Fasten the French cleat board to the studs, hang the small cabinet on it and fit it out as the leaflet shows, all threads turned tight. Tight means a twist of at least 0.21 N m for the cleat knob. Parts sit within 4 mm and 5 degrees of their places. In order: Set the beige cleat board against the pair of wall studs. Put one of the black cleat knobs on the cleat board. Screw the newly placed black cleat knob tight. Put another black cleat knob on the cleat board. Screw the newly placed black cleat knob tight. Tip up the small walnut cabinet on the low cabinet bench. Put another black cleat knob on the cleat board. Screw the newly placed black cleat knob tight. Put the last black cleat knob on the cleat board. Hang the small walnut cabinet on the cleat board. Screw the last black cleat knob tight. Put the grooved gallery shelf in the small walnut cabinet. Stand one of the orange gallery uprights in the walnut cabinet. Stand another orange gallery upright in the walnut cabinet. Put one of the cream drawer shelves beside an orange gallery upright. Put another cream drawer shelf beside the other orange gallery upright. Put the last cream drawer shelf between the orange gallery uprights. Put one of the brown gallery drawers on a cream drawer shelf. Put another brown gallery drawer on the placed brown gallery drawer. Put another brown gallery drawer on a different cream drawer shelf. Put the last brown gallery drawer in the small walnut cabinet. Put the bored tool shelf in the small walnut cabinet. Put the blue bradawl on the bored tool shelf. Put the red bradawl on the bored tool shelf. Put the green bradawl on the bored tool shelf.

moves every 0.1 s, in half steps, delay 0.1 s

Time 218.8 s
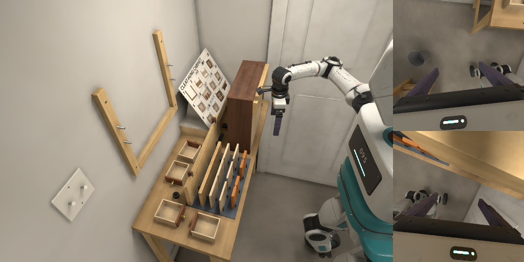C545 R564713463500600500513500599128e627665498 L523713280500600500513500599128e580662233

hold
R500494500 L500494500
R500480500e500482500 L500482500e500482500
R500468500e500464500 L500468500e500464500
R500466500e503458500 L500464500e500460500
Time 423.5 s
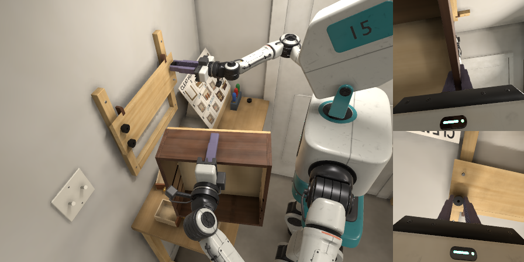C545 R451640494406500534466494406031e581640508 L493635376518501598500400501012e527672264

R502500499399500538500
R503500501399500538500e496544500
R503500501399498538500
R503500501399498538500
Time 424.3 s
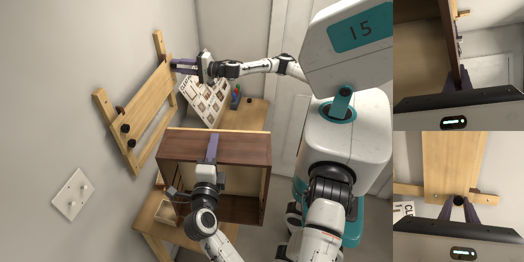C545 R451639494406500534504401511031e578662506 L493635376518500598500400501012e527672264

R503500501400500535500e485554476
R502500499398500536500
R502500499399500538500
R502500499399500538500e481558460
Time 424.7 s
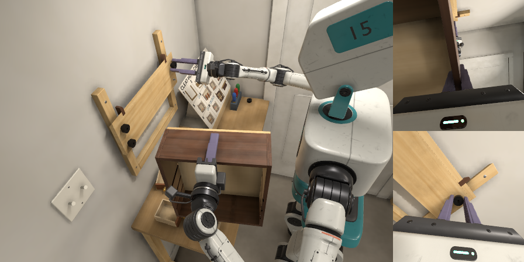C545 R451639494406500534528440575031e574675501 L493635376518500598500400500012e527672264

R502500499398500536500
R502500499398500536500
R502500499399500538500
R502500499399500538500
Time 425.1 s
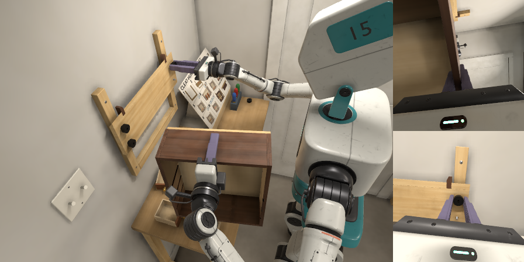C545 R451639494406500534534517592031e569688490 L493635376518500598500400500012e527672264

R502500499399498538500e470542424
R501500497399498538500
R501500497400498535500
R501500497400498535500e467520408
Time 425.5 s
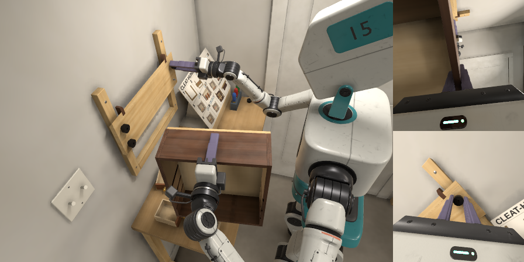C545 R451639495406499535519584552031e563698473 L493635376518500598500400500012e527672264

R501500497399500538500
R501500497399500538500e472502416
R501500497398500536500e483496445
R501500497398500536500e493498476
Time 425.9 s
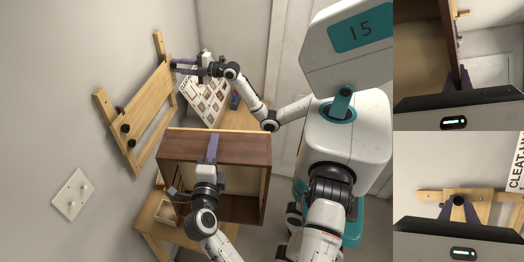C545 R451639495406500534492597479031e556700454 L493635376518500598500400500012e527672264

R501500497399500538500e498500489
R501500497401498537500e495498480
R501500497422498529500e490494468
R501500497462500514500
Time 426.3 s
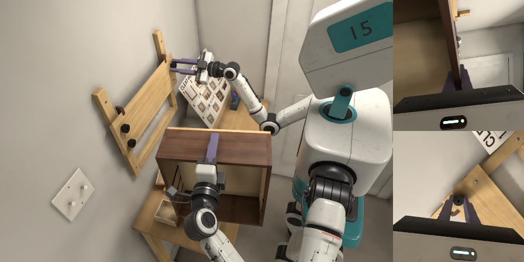C545 R451640495406499534470550419031e554700449 L493635376518500598500400500012e527672264

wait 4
R501500497502500499514
R502500499502500499511
hold
hold
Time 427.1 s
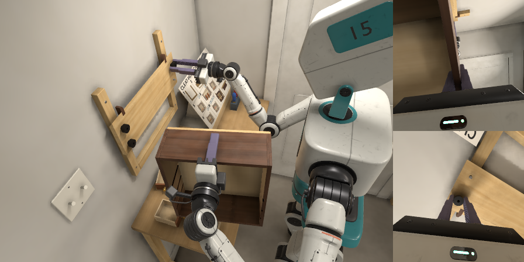C545 R451640495406499534467533412031e554699446 L493635376518500598500400500012e527672264

hold
hold
R502492496524500493500
R501494497564500478500e517506562
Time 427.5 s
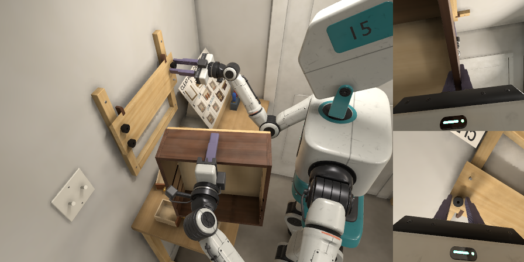C545 R451640495406500534467534412042e554699446 L493635376518500598500400500012e527672264

R503496501590500467500
R503498501598500464500e532498600
R502498499599498463500
R502500499599498463500
